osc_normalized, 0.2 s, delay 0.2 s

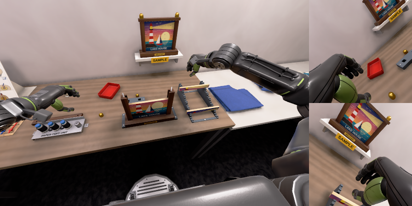R 574 -288 247, 32 2 -95, 95 3 32, 20, tips 15 29 125, 21 64 126, 4 64 125, -13 65 122, -28 66 109. L 458 291 223, 41 -10 -91, -88 21 -42, 49, tips 14 -15 124, 20 -78 126, 4 -79 125, -12 -79 122, -28 -81 109. Base. Camera 100 -12 554, 66 -10 -74, -15 -99 0

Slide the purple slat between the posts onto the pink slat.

[0.072, -0.172, -0.208, 0.000, 0.000, 0.000, 0.58, 0.000, 0.000, 0.000, 0.000, 0.000, 0.000, 0.000, 0.000, 0.000, 0.000, 0.000, 0.000, 0.000, 0.000, 0.000, 0.000, 0.000, 0.000, 0.000, 0.000, 0.000, -0.02, 0.000, 0.000, 0.000, 0.000, 0.000, 0.000, 0.000, 0.000, 0.000, 0.000, 0.000, 0.000, 0.000, 0.000, 0.000, 0.000, 0.000, 0.000]
